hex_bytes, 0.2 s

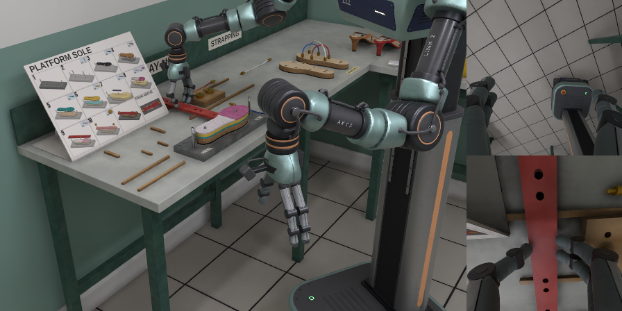R -192 753 1819, 2 100 1, 59 -2 81, 30, tips 0 -24 145, 12 23 146, -12 23 146. L 80 612 902, 0 100 0, -41 0 91, 126, tips 0 75 145, 12 -74 147, -12 -74 147. Base. Camera 1584, -1 47 88, 100 2 0

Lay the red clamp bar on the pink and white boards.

8088047FB800800800CEE80083B7FD8007BF7FB8007C47F57FF7FC801800800800000800800800800800800800800800800800800
